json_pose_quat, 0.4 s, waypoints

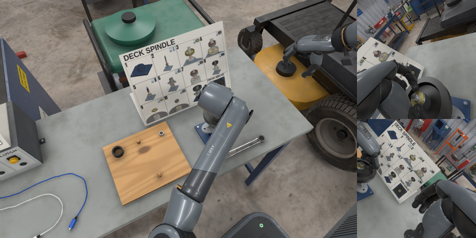R 480 -248 285, 1 0 -100, 98 18 1, 44, tips 17 17 123, 26 77 125, 6 77 125, -13 40 67. L 556 -16 167, 0 -1 -100, -58 81 -1, 13, tips 17 -25 108, 26 -65 110, 6 -44 68, -13 -42 61. Base. Camera 280 351 822, 43 -30 -85, -59 -81 -1
{"right": {"position": [0.480, -0.248, 0.285], "rotation": [0.004, 0.641, 0.768, 0.001], "gripper": 0.044, "thumb": [0.017, 0.017, 0.123], "index": [0.026, 0.077, 0.125], "middle": [0.006, 0.077, 0.125], "ring": [-0.013, 0.040, 0.067]}, "left": {"position": [0.556, -0.016, 0.167], "rotation": [0.001, 0.307, -0.952, 0.006], "gripper": 0.013, "thumb": [0.017, -0.025, 0.108], "index": [0.026, -0.065, 0.110], "middle": [0.006, -0.044, 0.068], "ring": [-0.013, -0.042, 0.061]}, "base": [0.000, 0.000, 0.000]}

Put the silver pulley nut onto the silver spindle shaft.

{"right": {"position": [0.479, -0.248, 0.285], "gripper": 0.043, "index": [0.026, 0.076, 0.125], "ring": [-0.013, 0.040, 0.066]}, "left": {"position": [0.556, -0.016, 0.168], "gripper": 0.023, "thumb": [0.017, -0.019, 0.108], "index": [0.027, -0.074, 0.110], "middle": [0.006, -0.044, 0.074], "ring": [-0.013, -0.041, 0.064]}}
